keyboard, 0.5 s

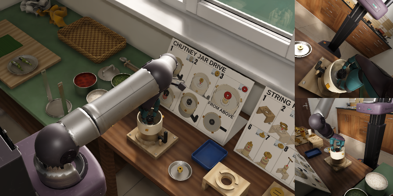R 5 1188 1079, 0 100 0, -70 0 -72, 22, tips 17 22 124, 17 73 125, 6 44 64, -10 41 57, -22 41 52. Base. Camera 1313, 0 71 71, 100 0 0

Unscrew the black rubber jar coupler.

> e58 z2 thumb 0 2 0 index -1 -2 0 middle 0 0 6 ring 0 0 5 little 0 0 3
